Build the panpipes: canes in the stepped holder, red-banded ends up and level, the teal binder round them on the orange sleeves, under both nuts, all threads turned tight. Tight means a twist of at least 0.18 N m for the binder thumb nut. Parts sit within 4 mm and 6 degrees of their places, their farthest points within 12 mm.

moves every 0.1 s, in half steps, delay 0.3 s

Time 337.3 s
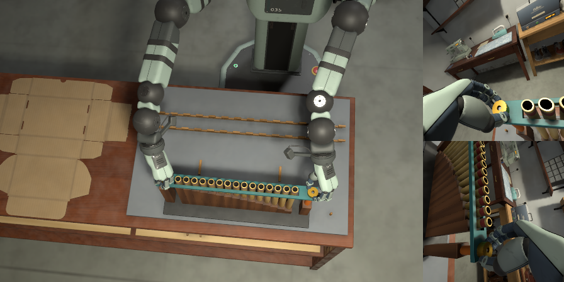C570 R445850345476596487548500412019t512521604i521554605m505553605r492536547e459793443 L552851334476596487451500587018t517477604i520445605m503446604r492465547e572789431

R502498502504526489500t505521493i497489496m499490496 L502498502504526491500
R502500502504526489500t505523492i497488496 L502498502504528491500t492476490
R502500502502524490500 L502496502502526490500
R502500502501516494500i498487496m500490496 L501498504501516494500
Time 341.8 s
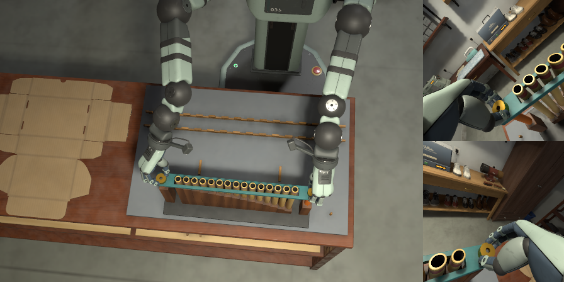C570 R445851345521593470417501444020t512521604i520553605m505554605r492536547e461791443 L551851334494600500496500600018t519475604i521445605m505445605r492464546e575791429

R505498503496514499500t509522493 L503498505500504500500
hold
R504498501
hold
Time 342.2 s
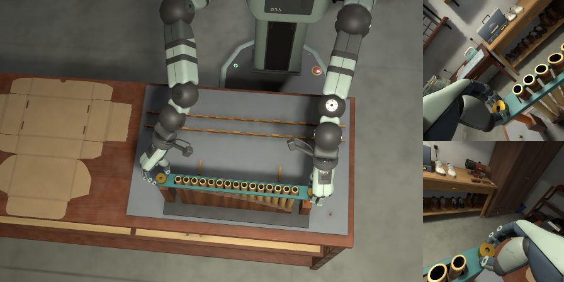C570 R445851346518591463409501458019t511521604i520553605m506554606r492536547e463791442 L551851334494600500496500600018t519475604i521445605m505445605r492464546e575791429

Rt509517496i498491497m499492497
Rt503506499i499497499m500497499 L504498503
Rt500499500i500501500m500501500
hold
Rt501499500i500501500m500501500
Ri500501500m500501500
Rt501497500i500503500m500503500
Rt502494500i500507500m500509499r500499502
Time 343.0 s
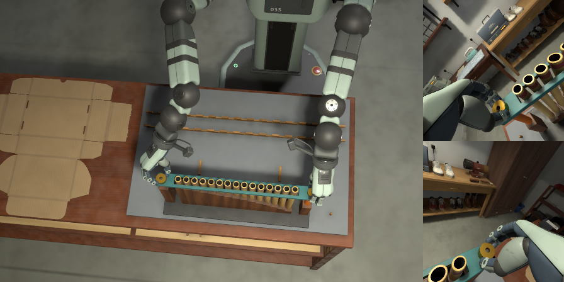C570 R445851345517591463409501459023t510520604i520555605m506555606r492536547e464791441 L551851334495600500497500600018t519475604i521444605m505445605r492464546e575791429

Rt503494500m500508499r500499504
Rt502498500m500504499r500499505
R502498502502496500500t501501500r500499505
R502498502505476503500m500499500r500499504
R502498500512452509500r500499503
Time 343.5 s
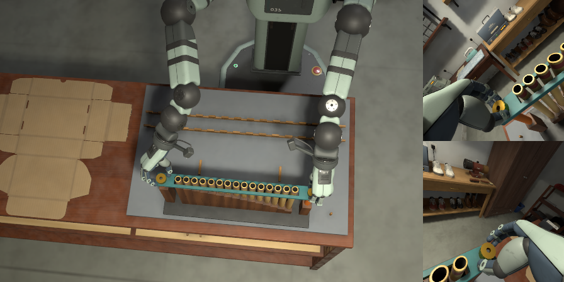C570 R445851345517591463409501459034t512515604i520561605m506563605r492535549e464792441 L551851334495600500497500600018t519475604i521444605m505445605r492464546e575791429

R500496500516436514500r500499502
R502498498517430518500
R505498497517424524500r500500501
R507498497518418532500
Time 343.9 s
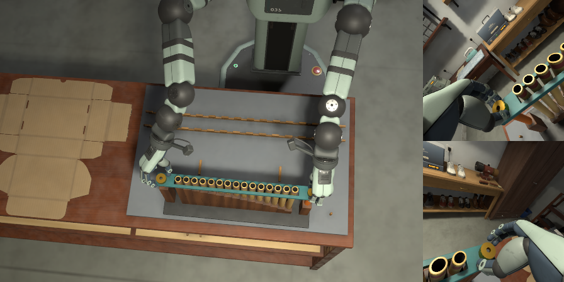C570 R445851345521594471418501443034t513516604i520562605m506563605r492534554e461791443 L551851334495600500497500600018t519475604i521444605m505445605r492464546e575791429

R508498500513416537500
R510498502506418540500
R509498504500422539500
R509496506497426534500
